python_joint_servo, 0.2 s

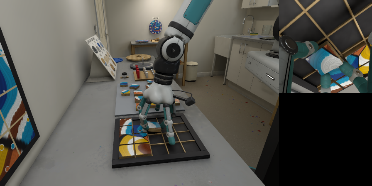R joints -27 33 114 8 20 1, 527 255 36, 17 14 -98, 93 32 21, 48, tips 0 -31 147, 104 -34 137, 19 26 147, -19 26 147, -109 -35 133. Torso joints 710. Camera 451 714 364, 23 -88 -41, -97 -24 -4
arm.servo_j([-0.475, 0.575, 1.998, 0.140, 0.352, 0.011])
arm.gripper.move(0.048)
arm.move_thumb(0.000, -0.031, 0.147)
arm.move_index(0.104, -0.034, 0.137)
arm.move_middle(0.019, 0.026, 0.147)
arm.move_ring(-0.019, 0.026, 0.147)
arm.move_little(-0.109, -0.035, 0.133)
torso.move(0.710)

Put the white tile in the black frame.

arm.servo_j([-0.476, 0.577, 2.001, 0.142, 0.345, 0.010])
arm.gripper.move(0.044)
arm.move_thumb(0.000, -0.029, 0.146)
arm.move_index(0.108, -0.035, 0.132)
arm.move_middle(0.018, 0.025, 0.146)
arm.move_ring(-0.018, 0.024, 0.146)
arm.move_little(-0.110, -0.035, 0.132)
